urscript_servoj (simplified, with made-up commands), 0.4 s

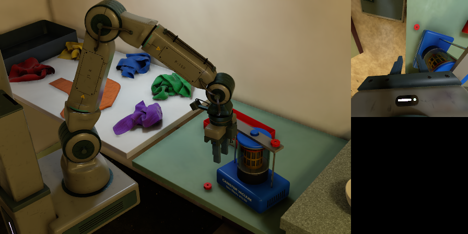R joints 20 15 -32 114 10 53 17, 346 -324 977, 1 0 -100, 96 27 1, 37. Torso joints 471. Base. Camera -426 -1059 1792, 54 65 -54, 75 -66 -5
servoj([0.3473, 0.2608, -0.5613, 1.9922, 0.1732, 0.9217, 0.3010])
rq_move(169)
set_torso([0.471])
set_base([0.000, 0.000, 0.0000])

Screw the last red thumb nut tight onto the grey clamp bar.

servoj([0.4029, 0.2878, -0.3860, 2.1677, 0.1583, 0.7030, -0.2974])
set_base([0.000, 0.000, -0.0002])
